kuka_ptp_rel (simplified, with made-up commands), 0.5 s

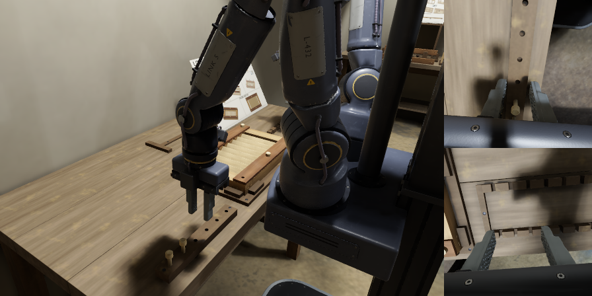R joints -21 11 -53 119 -12 44 -23, 325 -378 964, 0 0 -100, 0 -100 0, 60. L joints 35 5 7 141 -39 30 -85, 242 319 908, 0 0 -100, -100 0 0, 30. Torso joints 540. Base. Camera -97 773 1338, 48 -76 -44, -84 -55 2

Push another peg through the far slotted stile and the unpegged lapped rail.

L: PTP_REL {A1 7.29, A2 2.10, A3 -4.12, A4 -6.21, A5 6.26, A6 -0.63, A7 -17.16}
